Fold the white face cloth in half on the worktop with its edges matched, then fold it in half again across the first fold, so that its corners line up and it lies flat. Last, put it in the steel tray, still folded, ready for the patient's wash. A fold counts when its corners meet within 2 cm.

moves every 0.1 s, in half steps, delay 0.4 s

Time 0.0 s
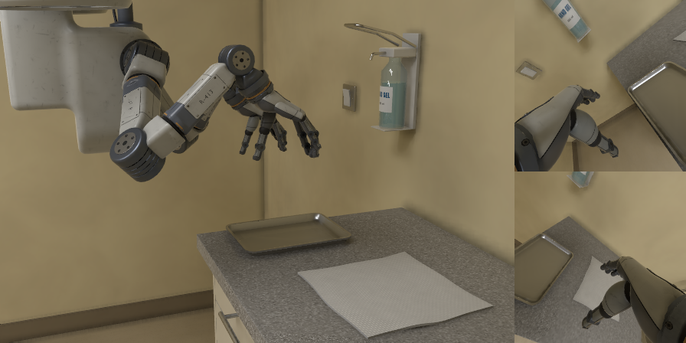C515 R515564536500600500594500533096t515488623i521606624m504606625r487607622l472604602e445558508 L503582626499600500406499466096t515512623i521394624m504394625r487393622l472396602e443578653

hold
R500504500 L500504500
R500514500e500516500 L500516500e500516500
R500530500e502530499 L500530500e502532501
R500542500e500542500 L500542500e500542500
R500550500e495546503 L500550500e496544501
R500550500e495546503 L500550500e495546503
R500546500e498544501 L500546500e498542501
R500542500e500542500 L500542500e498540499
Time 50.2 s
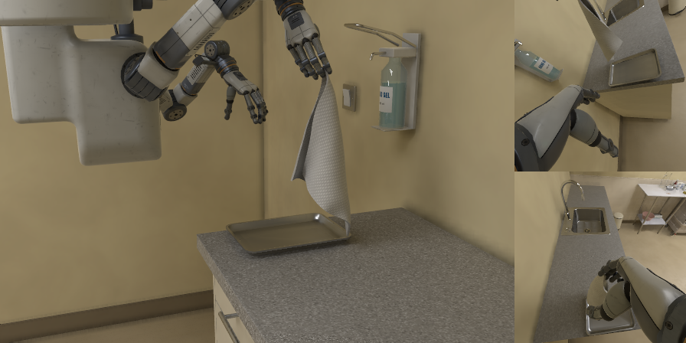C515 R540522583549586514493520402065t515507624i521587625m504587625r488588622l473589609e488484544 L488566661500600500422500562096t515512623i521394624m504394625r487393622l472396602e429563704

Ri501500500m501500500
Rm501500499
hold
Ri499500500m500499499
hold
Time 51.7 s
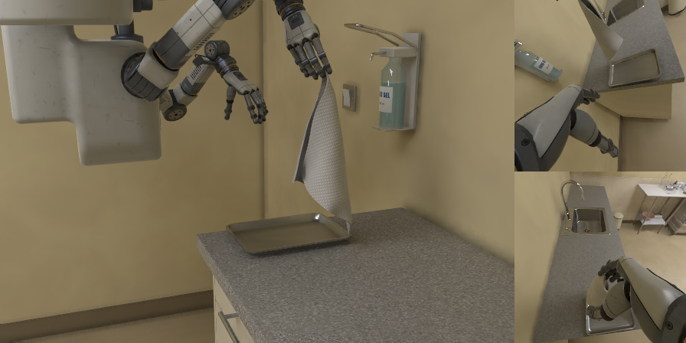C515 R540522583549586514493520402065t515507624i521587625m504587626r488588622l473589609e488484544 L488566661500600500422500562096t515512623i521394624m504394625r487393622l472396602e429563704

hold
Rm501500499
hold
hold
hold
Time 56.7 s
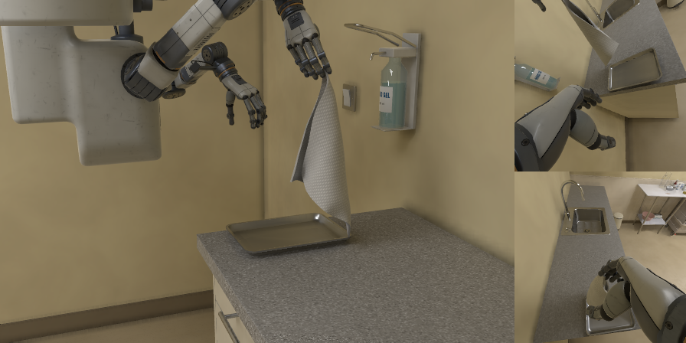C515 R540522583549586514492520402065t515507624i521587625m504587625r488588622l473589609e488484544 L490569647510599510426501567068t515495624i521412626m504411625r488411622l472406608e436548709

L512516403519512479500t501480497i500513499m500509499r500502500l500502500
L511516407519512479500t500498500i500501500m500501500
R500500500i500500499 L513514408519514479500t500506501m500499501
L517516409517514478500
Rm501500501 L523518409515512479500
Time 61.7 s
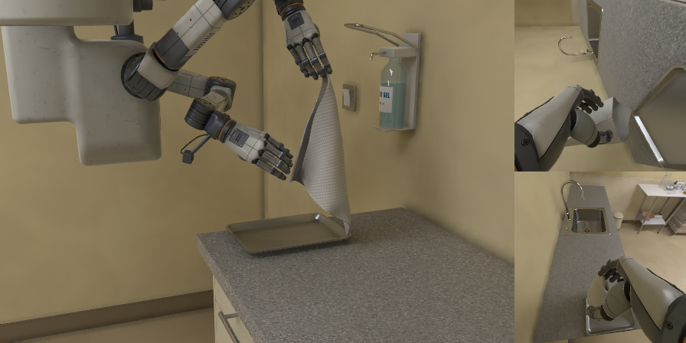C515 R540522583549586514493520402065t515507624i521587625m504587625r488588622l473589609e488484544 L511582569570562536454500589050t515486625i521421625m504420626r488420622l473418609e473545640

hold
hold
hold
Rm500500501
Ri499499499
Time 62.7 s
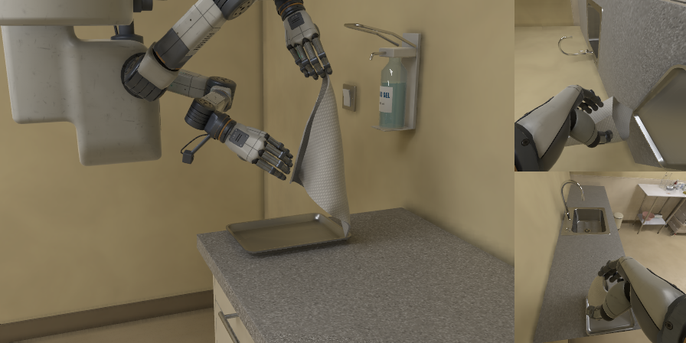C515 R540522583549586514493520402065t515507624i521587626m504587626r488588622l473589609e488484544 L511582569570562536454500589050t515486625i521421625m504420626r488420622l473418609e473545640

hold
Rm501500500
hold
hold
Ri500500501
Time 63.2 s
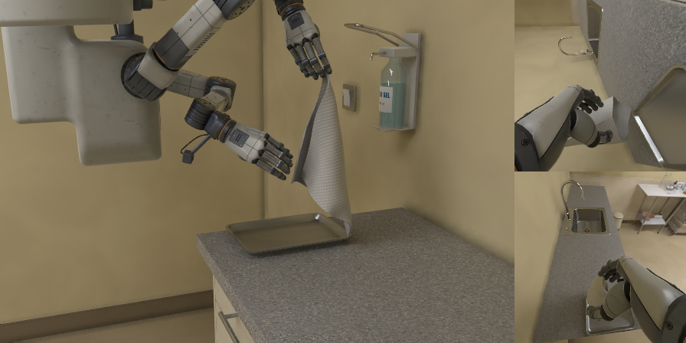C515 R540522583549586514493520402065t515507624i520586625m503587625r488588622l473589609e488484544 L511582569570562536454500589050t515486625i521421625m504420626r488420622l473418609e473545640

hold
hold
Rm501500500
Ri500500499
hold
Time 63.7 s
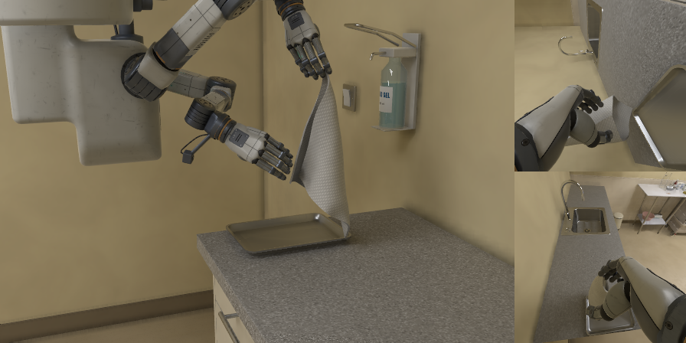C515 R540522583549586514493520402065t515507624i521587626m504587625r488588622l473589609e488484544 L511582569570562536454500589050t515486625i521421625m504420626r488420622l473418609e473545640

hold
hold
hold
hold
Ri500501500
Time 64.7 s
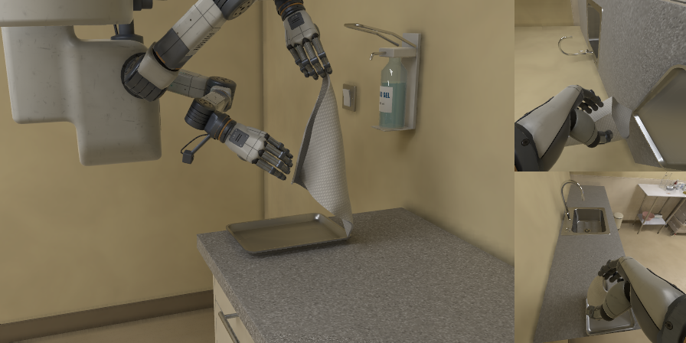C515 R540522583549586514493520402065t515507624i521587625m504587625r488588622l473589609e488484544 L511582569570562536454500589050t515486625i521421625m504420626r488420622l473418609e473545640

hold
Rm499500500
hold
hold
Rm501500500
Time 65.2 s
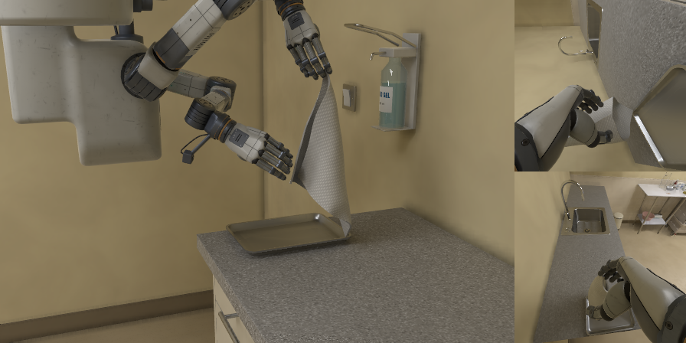C515 R540522583549586514493520402065t515507624i521587625m504587625r488588622l473589609e488484544 L511582569570562536454500589050t515486625i521421625m504420626r488420622l473418609e473545640

hold
Ri500500501
hold
hold
hold
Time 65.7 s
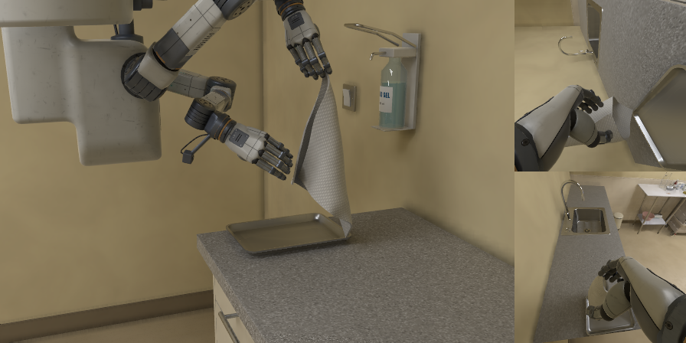C515 R540522583549586514493520402065t515507624i521587625m504587625r488588622l473589609e488484544 L511582569570562536454500589050t515486625i521421625m504420626r488420622l473418609e473545640

Rm501499500
Ri500500499
hold
hold
Ri499500500
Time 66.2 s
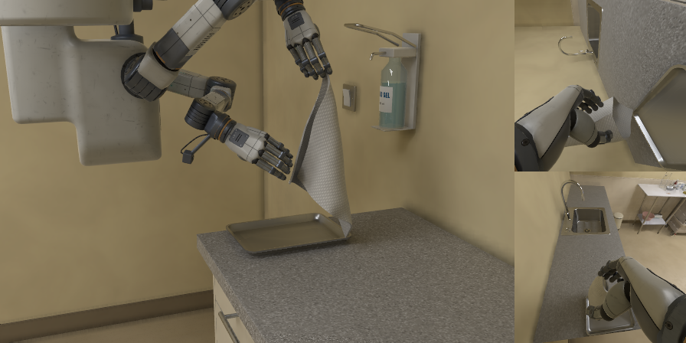C515 R540522583549586514493520402065t515507624i521587626m504587625r488588622l473589609e488484544 L511582569570562536454500589050t515486625i521421625m504420626r488420622l473418609e473545640

hold
hold
Rm500499500
hold
hold
Rm500501500
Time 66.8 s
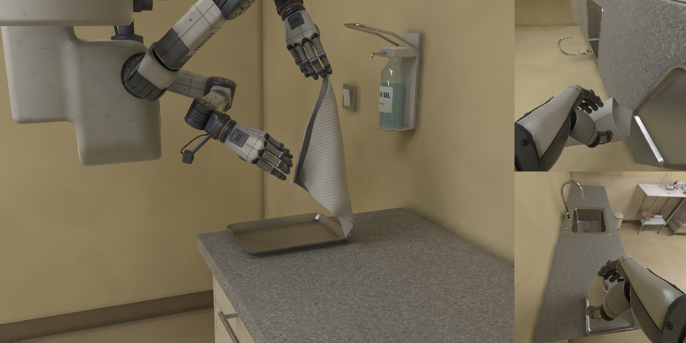C515 R540522583549586514493520402065t515507624i521587625m504587625r488588622l473589609e488484544 L511582569570562536454500589050t515486625i521421625m504420626r488420622l473418609e473545640

Rm500501500
hold
hold
hold
hold
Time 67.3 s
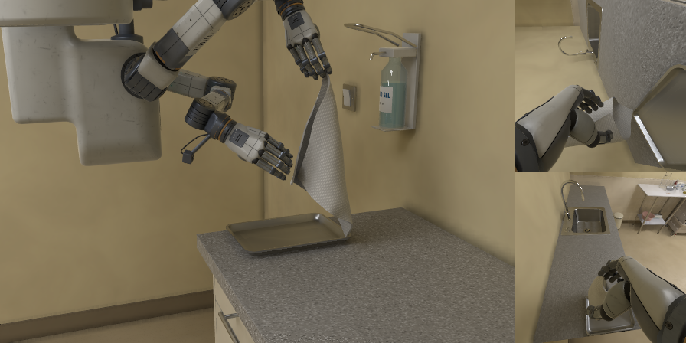C515 R540522583549586514493520402065t515507624i521587625m504587625r488588622l473589609e488484544 L511582569570562536454500589050t515486625i521421625m504420626r488420622l473418609e473545640

L501504498506506487500e497512503
L502506499510512474500e493526504
L502508499511514470500e492528506
Rm501500500 L502508499511516472500e491526508
Ri500499500 L504510499511516470500e492526512
L506508502513514470500e492526512
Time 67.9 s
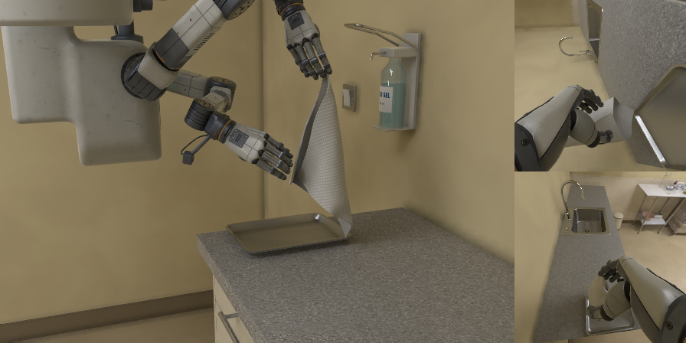C515 R540522583549586514493520402065t515507624i521587625m504587625r488588622l473589609e488484544 L511583568575556536457501590050t515486625i521421625m504420626r488420622l473418609e473548640

L505508504513514470500e491526516
L508508507511514470500e490526520
L516506511508504473500e486530511
L522506517507492475500e483534501
L521506519506488479500e482532499
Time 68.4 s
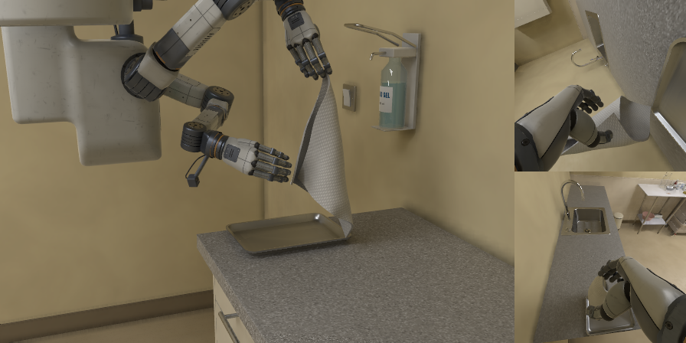C515 R540522583549586514492520402065t515507624i521587625m504587625r488588622l473589609e488484544 L513583568590531530469501595050t515486625i521421625m504420626r488420622l473418609e471554643

L519504520506490481500e481530501
L519502520505490483500e485524502
L518504518507492485500e489516501
Rm499500500 L511502512
L503500503501498498500
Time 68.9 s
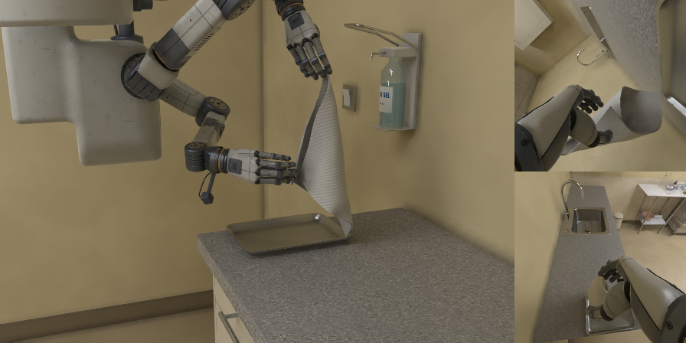C515 R540522583549586514492520402065t515507624i521587625m504587625r488588622l473589609e488484544 L518584572595506531469500595050t515486625i521421625m504420626r488420622l473418609e467562645

hold
Rm501500500
hold
Ri500500499
hold
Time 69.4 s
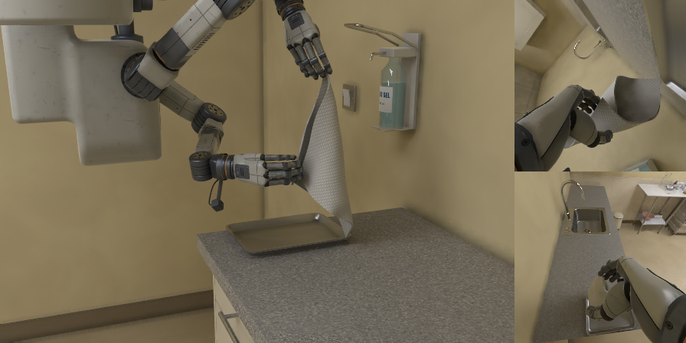C515 R540522583549586514493520402065t515507624i521587625m503587625r488588622l473589609e488484544 L521584576593495536463500593050t515486625i521421625m504420626r488420622l473418609e465566645

hold
hold
Ri500500501
hold
hold
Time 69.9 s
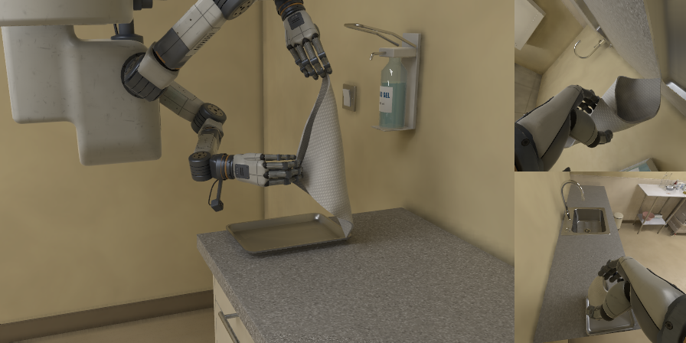C515 R540522583549586514493520402065t515507624i521587625m504587625r488588622l473589609e488484544 L521584575593495537463500593050t515486625i521421625m504420626r488420622l473418609e464566645

hold
hold
hold
hold
hold
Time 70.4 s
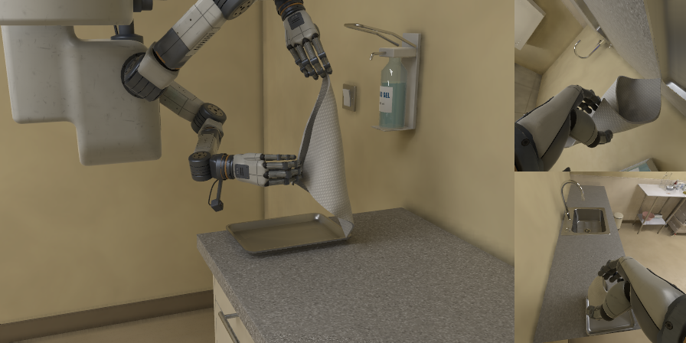C515 R540522583549586514493520402065t515507624i521587625m504587625r488588622l473589609e488484544 L521584575593495537463500593050t515486625i521421625m504420626r488420622l473418609e464566645

hold
hold
hold
hold
Ri499501500
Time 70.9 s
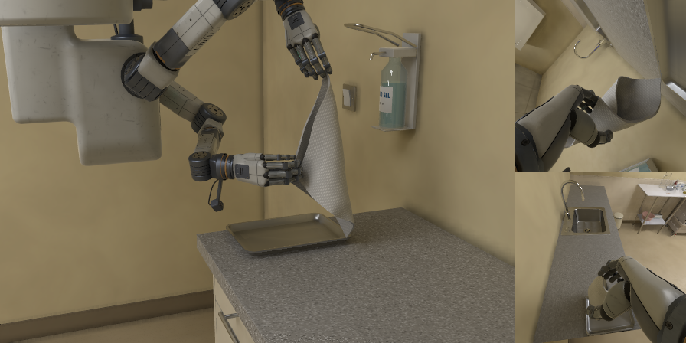C515 R540522583549586514493520402065t515507624i521587625m504587625r488588622l473589609e488484544 L521584575593495537463500593050t515486625i521421625m504420626r488420622l473418609e464566645

hold
Lt502484500i500511501
Lt502475500i502511501
Lt502475498i501512500
Lt502483498i500514498
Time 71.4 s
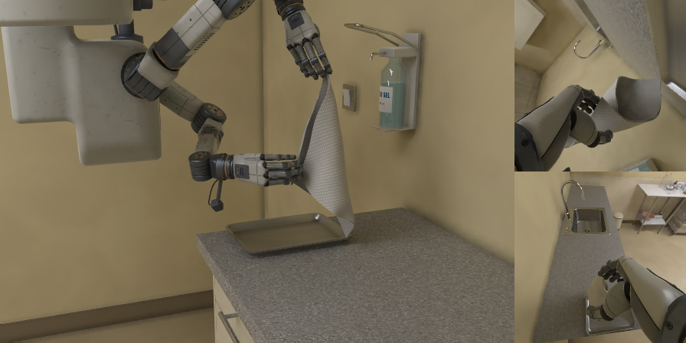C515 R540522583549586514493520402065t515507624i521587626m504587625r488588622l473589609e488484544 L521584575593495537463500593050t515486625i521421625m504420626r488420622l473418609e464566645

Li499514497
Ri501500500 Li499514497
Lt500498499i499512496
hold
hold
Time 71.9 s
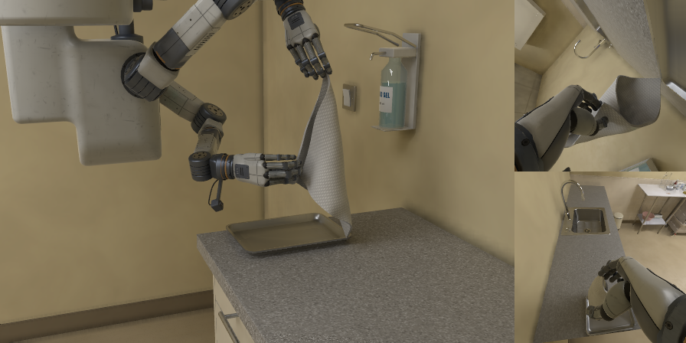C515 R540522583549586514493520402065t515507624i521587626m504587625r488588622l473589609e488484544 L521584575593495537463500593012t518457624i522441625m504420626r488420622l473418609e464566645

Ri499500500
hold
hold
hold
hold
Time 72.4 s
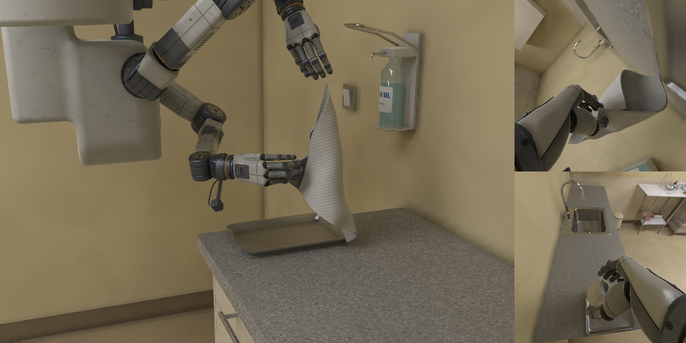C515 R540522583549586514493520402065t515507624i521587626m504587625r488588622l473589609e488484544 L521584575593495537463500593013t518460624i522444624m504420626r488420622l473418609e464566645

hold
hold
hold
hold
hold
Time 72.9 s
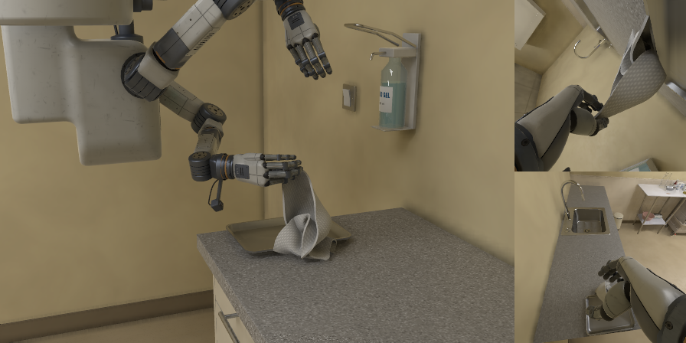C515 R540522583549586514493520402065t515507624i521587626m504587625r488588622l473589609e488484544 L521584575593495537463500593013t518460624i522444624m504420626r488420622l473418609e464566645

hold
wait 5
R512502474499490502500t500504500i500497500m500496500r500497500l500499500e486496477 L500486494499508502500e500502513
R522506446496480505500t500505500i500496500m500495500r500495500l500497500e479502452 L502470488498516506500e501502525
R528508427496472507500t500505500i500496500m500495500r500495500l500496500e480520434 L503462484498518506500e502500530
R533508418497468510500t500505500i500496500m500496500r500495500l500496500 L503460484500520506500e502498528
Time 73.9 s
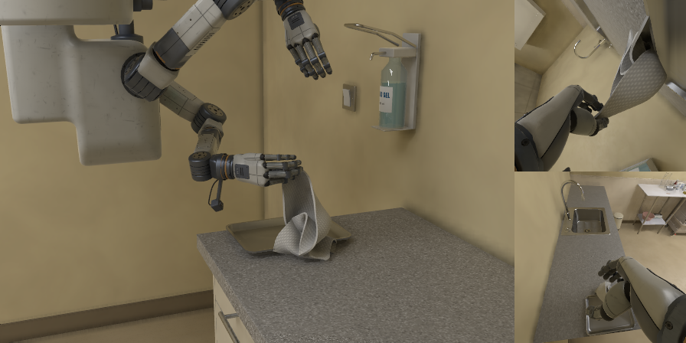C515 R540522583549586514493520402065t515507624i521587626m504587625r488588622l473589609e488484544 L521584575593495537463500593013t518460624i522444624m504420626r488420622l473418609e464566645

R535510412497466510500t500503500i500498500m500499500l500496500 L503456482500522508500e503496526
R535510412495468509500t501514498i500493499m500496499 L503454482498522508500e503496524
R530516413495468509500t500504500i500497500m500498500 L503458482498522508500e502496520
R525524409495468509500t500497500i501500500m500499500 L505458485498522506500e505490518
R516532417492470506500e484558447 L505460485498522506500e511478518
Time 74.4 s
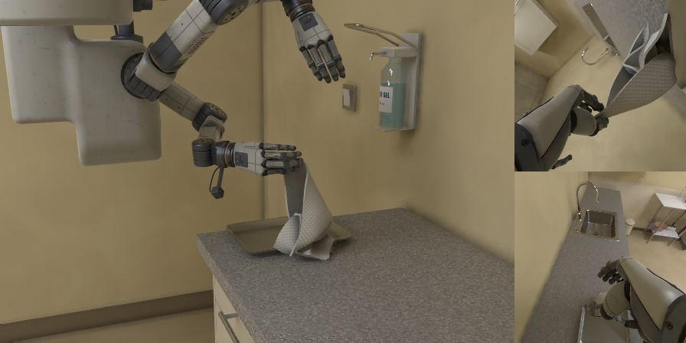C515 R546524569541589521511518402054t515512624i521582626m504581625r488582622l473584609e484487531 L521577572597500524476499597013t518460624i522444624m504420626r488420622l473418609e465566650

R510538426490470505500i500501500m500501500e485566454 L503462484500522508500e518466518
R503544434488468505500e481564459 L502464486500522508500
R496548436486468504500 L503468489502522507500
R492552435484470504500 L502470488502522507500
R492558429484470504500 L502470486502522509500
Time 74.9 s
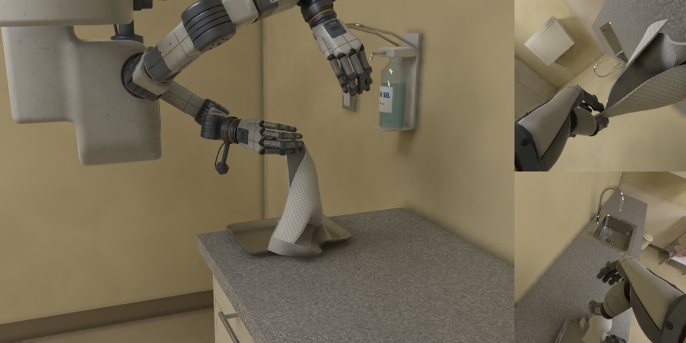C515 R553531543525593527541515410049t515515624i521579625m504579625r488580622l473582609e478504512 L523565566600508501499500600013t518460624i522444624m504420626r488420622l473418609e468561657

R490562428486468504500 L504472487502522509500
R490562428486470504500 L503472489502522507500
R490560428486470504500 L503472489502522507500
R490560430486470504500 L503472489502522507500
R490556434486472504500 L503472489502520509500
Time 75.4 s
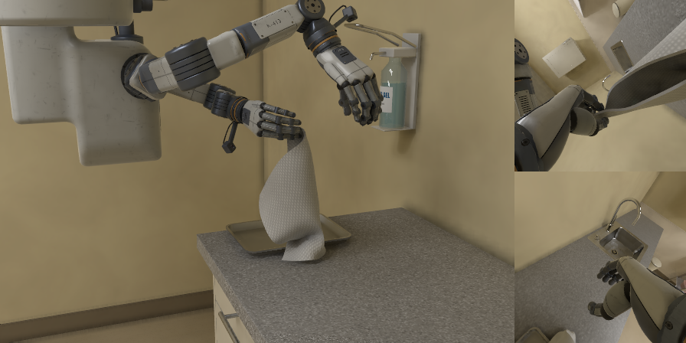C515 R552544526515597521563507423050t515514624i521579625m504579625r488580622l473582609e472518504 L523557562597515482518499598013t518460624i522444624m504420626r488420622l473418609e472550660

R492546443489476503500 L503474489502520509500
R492538456491480502500 L503476490502518507500
R495526469494486500500 L504480493501514504500
R498514485496494501500 L501490496501508502500
L501496498
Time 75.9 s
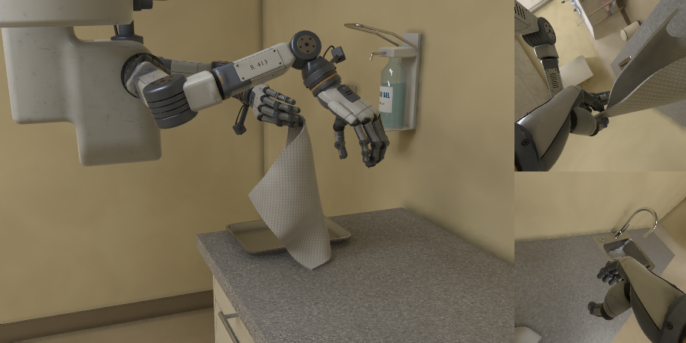C515 R549560507506599512582502443050t515514624i521579625m504579625r488580622l473582609e462533499 L524550558590522463538499593013t518460624i522444624m504420626r488420622l473418609e475533663

R500500500
hold
hold
hold
hold
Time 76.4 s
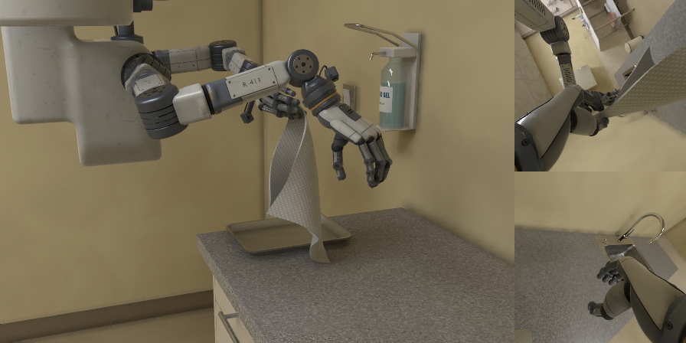C515 R548567499504600507588500453050t515514624i521579625m504579625r488580622l473582609e459536499 L524545555585526454548500588013t518460624i522444624m504420626r488420622l473418609e475521662

R500500500
hold
hold
hold
hold
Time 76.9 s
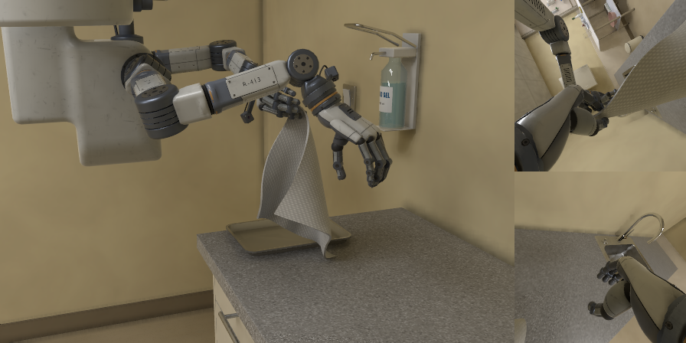C515 R548566499504600507588500453050t515514624i521579625m504579625r488580622l473582609e459536499 L524545555585526454548500588013t518460624i522444624m504420626r488420622l473418609e475521662

hold
hold
hold
hold
hold
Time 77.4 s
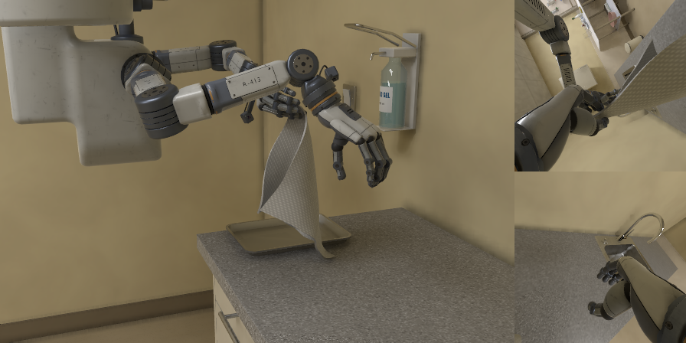C515 R548566499504600507588500453050t515514624i521579625m504579625r488580622l473582609e459536499 L524545555585526454548500588013t518460624i522444624m504420626r488420622l473418609e475521662

hold
hold
hold
hold
hold
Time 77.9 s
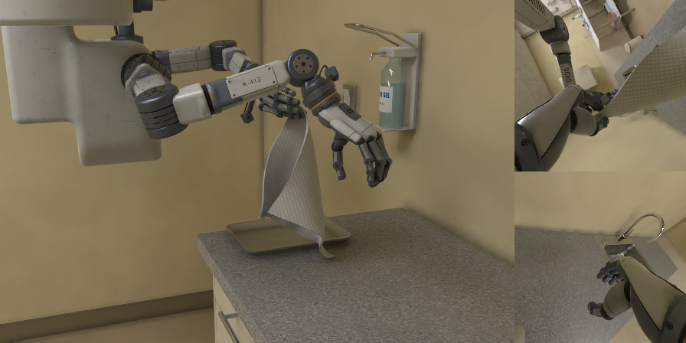C515 R548566499504600507588500453050t515514624i521579625m504579625r488580622l473582609e459536499 L524545555585526454548500588013t518460624i522444624m504420626r488420622l473418609e475521662

hold
hold
hold
hold
hold
